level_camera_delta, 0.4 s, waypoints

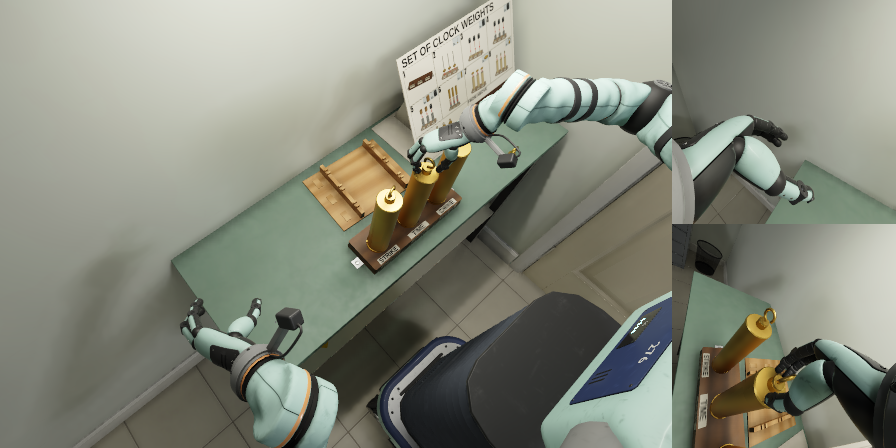R 194 619 443, 1 100 1, -99 1 13, 27, tips 12 20 104, 20 60 105, 5 59 105. L -141 544 146, -7 64 77, 100 0 9, 66, tips 13 0 105, 20 -79 106, 5 -79 105. Base. Camera 866, 2 89 46, 100 -2 0

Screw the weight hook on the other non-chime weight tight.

R500500500498402500497t500503500i500498500m500497500 L499500500500500500501t500500500i500500500m500500500 B500499500
